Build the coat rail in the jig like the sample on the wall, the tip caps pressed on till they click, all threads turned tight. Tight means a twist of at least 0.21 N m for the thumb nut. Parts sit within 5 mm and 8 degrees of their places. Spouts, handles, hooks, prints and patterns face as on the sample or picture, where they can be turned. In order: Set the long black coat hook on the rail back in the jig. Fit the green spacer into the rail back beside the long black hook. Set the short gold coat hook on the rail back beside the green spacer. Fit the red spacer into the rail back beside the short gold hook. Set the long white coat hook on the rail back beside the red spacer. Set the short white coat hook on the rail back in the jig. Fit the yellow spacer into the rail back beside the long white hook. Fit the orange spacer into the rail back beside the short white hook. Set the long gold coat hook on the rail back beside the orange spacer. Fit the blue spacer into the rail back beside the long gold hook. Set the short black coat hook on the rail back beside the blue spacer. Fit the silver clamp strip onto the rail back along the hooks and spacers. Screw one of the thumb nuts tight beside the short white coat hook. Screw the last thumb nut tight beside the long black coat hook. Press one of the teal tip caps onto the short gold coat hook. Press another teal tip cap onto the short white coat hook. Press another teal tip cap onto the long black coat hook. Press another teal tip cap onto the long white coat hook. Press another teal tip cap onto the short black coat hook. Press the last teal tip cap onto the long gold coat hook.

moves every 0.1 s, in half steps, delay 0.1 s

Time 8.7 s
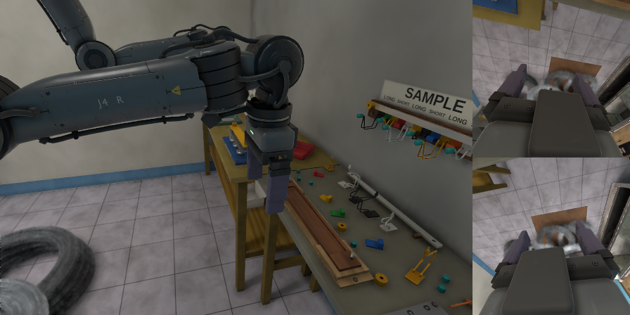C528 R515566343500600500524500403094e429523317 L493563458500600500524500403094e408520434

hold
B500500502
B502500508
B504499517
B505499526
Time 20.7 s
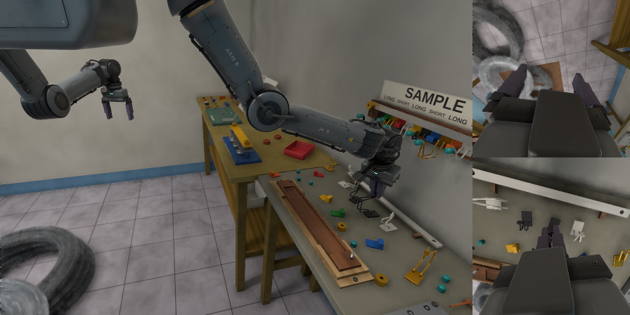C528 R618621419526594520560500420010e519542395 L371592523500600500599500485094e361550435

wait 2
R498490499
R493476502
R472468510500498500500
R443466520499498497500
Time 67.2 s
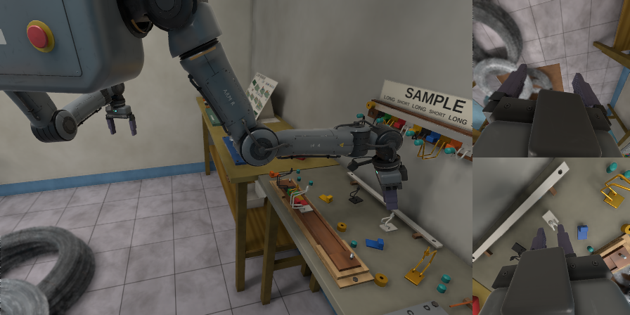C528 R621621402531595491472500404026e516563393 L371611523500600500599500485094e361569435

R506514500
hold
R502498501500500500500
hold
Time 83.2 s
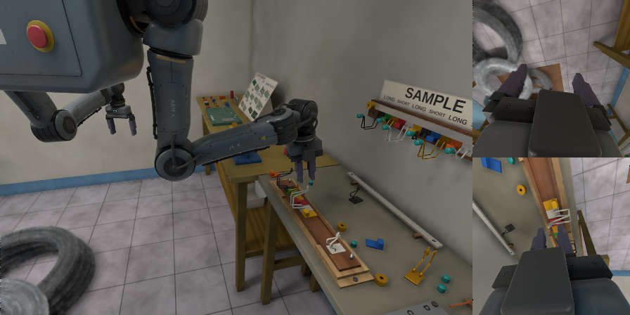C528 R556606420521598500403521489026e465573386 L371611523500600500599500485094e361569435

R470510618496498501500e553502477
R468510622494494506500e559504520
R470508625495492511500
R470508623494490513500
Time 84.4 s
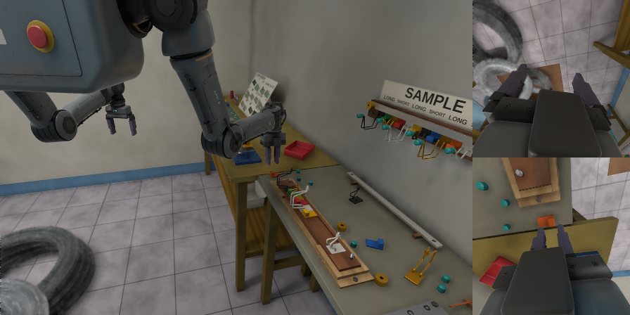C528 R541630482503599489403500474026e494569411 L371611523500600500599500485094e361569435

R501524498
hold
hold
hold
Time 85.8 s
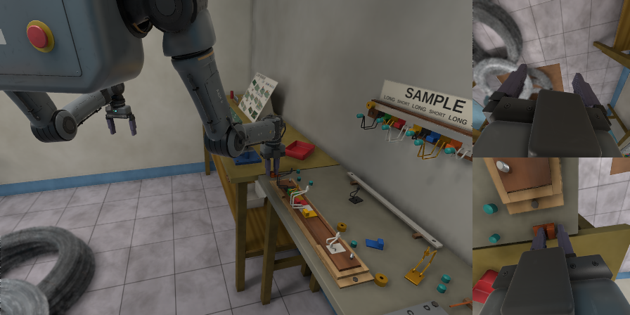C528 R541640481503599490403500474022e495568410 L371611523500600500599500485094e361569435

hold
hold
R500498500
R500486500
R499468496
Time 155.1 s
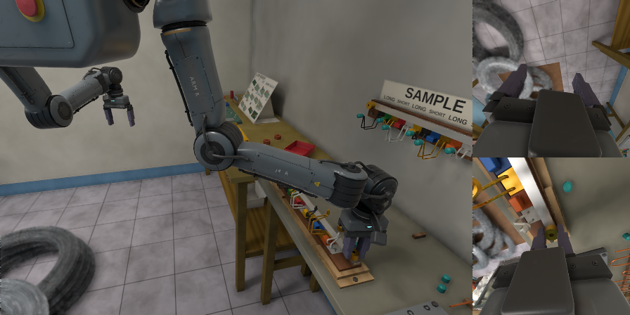C528 R579632366500600500598500481025e492560382 L371600523500600500599500485094e361557435

R500500500501616498500
R500500500501614498500
R500500500500614500500
R500500500500616500500
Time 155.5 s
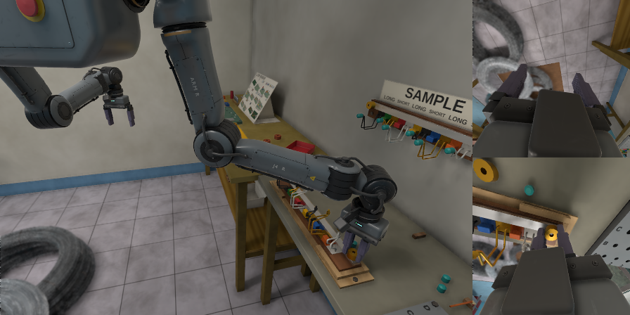C528 R579632366500600500548500412025e492560387 L371600523500600500599500485094e361558435

R500500500500616500500
R500500500500616500500
R499500502500614500500
R499500502500614500500e528492525
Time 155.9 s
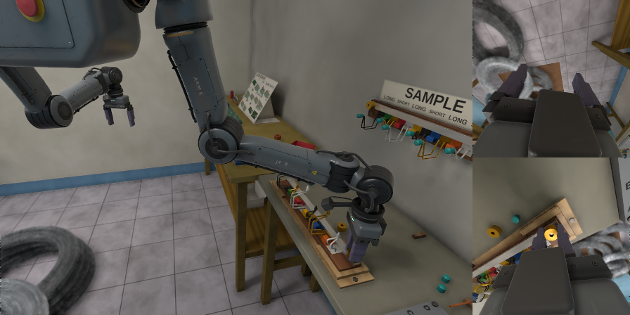C528 R579632366500600500463500407025e495560391 L371600523500600500599500485094e361557435

R499500502500616500500
R499500502500616500500
R500500500500614500500
R500500500500614500500
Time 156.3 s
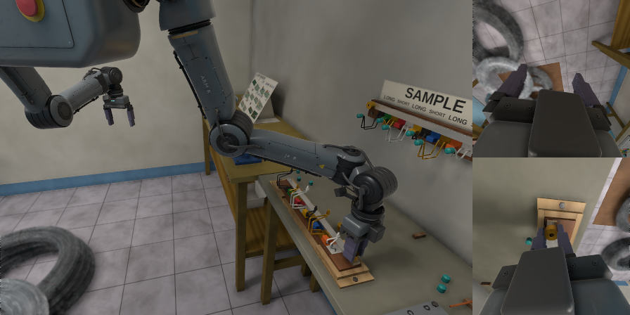C528 R579632366500600500405500470025e503557397 L371600523500600500599500485094e361557435

R500500500500616500500
R502500501500616500500
R502500501500614500500
R500500500500614500500
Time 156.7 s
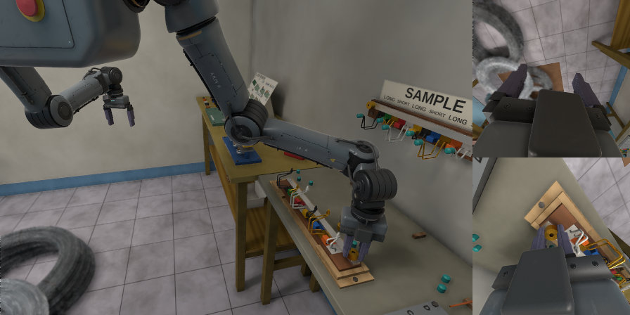C528 R579632366500600500416500554025e513551405 L371600523500600500599500485094e361557435

R500500500500614500500
R500500500500614500500
R500500500500616500500
R500500500500612500500
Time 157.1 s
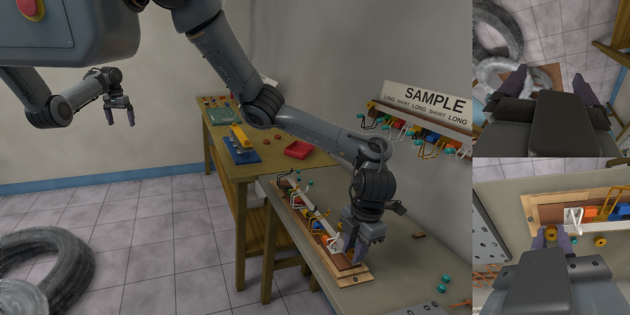C528 R579632366500600500488500599025e523543412 L371600523500600500599500485094e361557435

R500500500500596500500e529472515
R500500500500576500500
R500500500500544500500
hold
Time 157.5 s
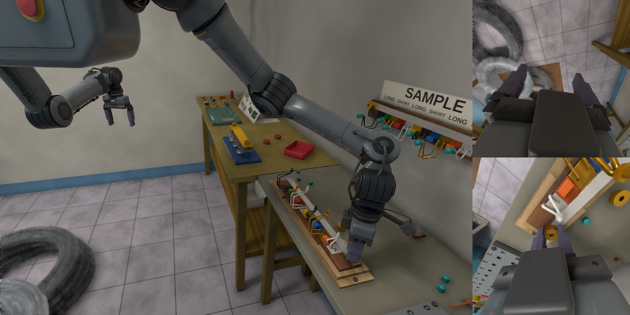C528 R579632366500600500552500586025e528538415 L371600523500600500599500485094e361558435

R500500500500502500500
hold
R500500500500500500512
hold
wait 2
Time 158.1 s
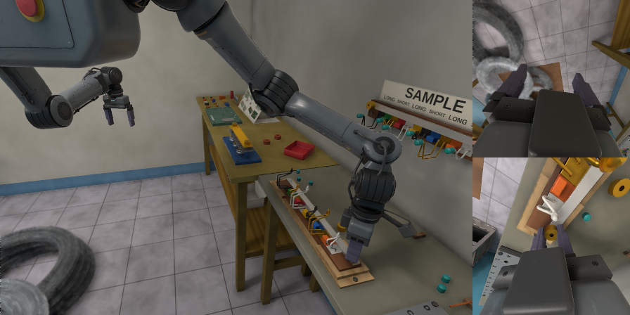C528 R579632366500600500554500584031e528538415 L371600523500600500599500485094e361558435

hold
hold
R500500500500494500500
R500500500500468500500
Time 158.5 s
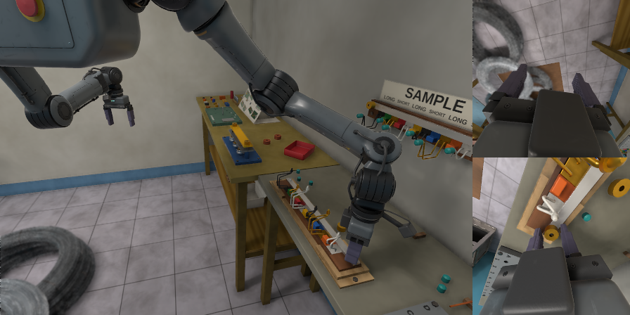C528 R579632366500600500552500585037e528538415 L371600523500600500599500485094e361558435

R500500500500438500500
R500500500500410500500
R500502500500394500500
R500502500500388500500e458538472
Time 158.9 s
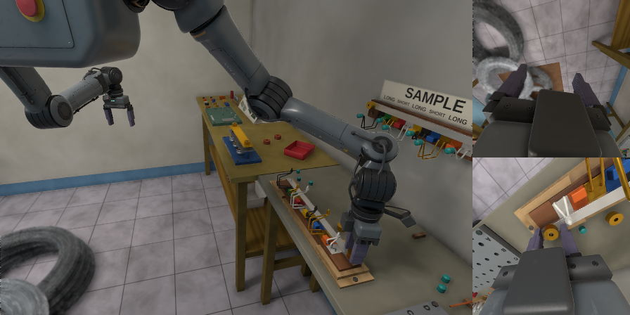C528 R579632366500600500492500600037e522544412 L371600523500600500599500485094e361558435

R500500500500386500500
R498500499500384500500
R500500500502384501500
R500500500502386501500
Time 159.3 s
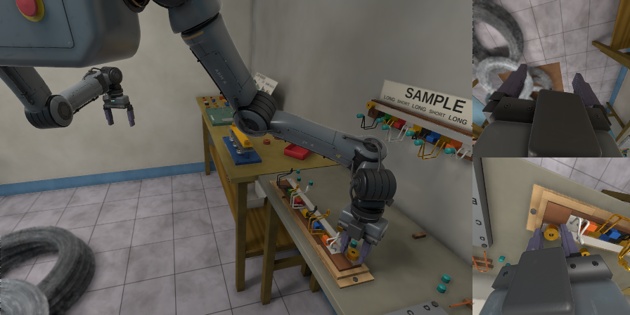C528 R579632366500600500418500557037e513551405 L371600523500600500599500485094e361557435

R501500498500388500500
R500502500500386500500
R500500500503386499500
R500500500503386499500
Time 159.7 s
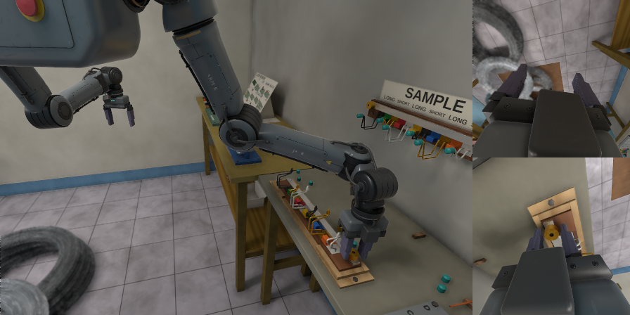C528 R579632366500600500404500473037e503557397 L371600523500600500599500485094e361557435

R500500500500386500500
R500500500500386500500
R500500500501388498500
R500500500503388499500
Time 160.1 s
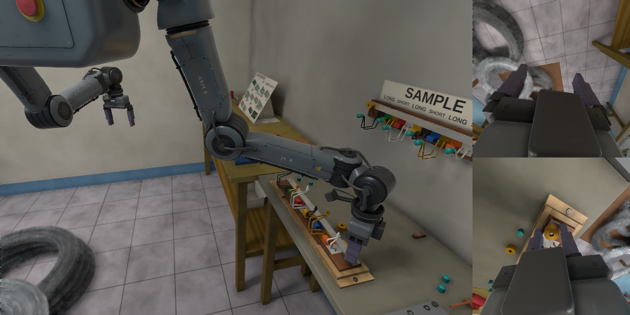C528 R579632366500600499459499409037e495559391 L371600523500600500599500485094e361557435

R502500501502386501500
R503500499500386500500
R501498498501386498500
R500500500501386498500
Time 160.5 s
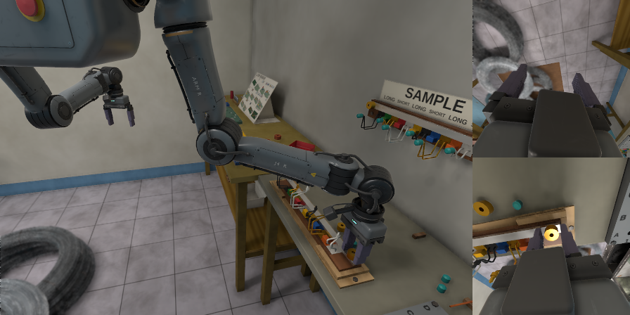C528 R579632366500600500544500410037e492560387 L371600523500600500599500485094e361557435

R499500502500386500500
R499500502502386501500
R500500500502386501500
R500500500500386500500
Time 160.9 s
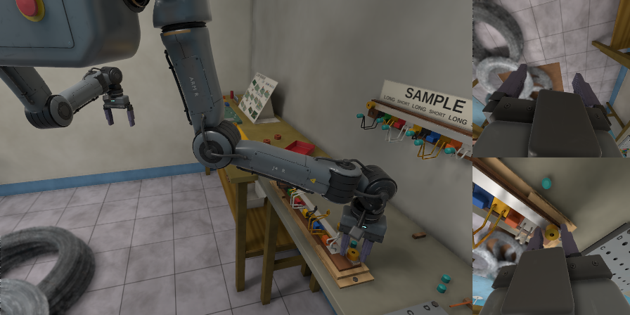C528 R579632366500600500597500477037e492560382 L371600523500600500599500485094e361557435

R502500501500388500500
R502500501500386500500
R500500500502388501500
R500500500502404501500e516492476
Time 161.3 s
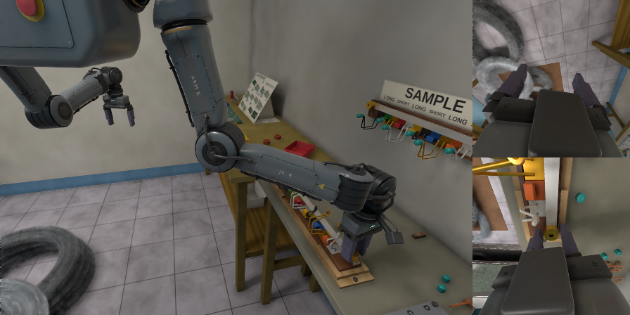C528 R579632366500600499580501560037e495558375 L371600523500600500599500485094e361557435

R500500500502424501463
R499500502500456500500
hold
hold
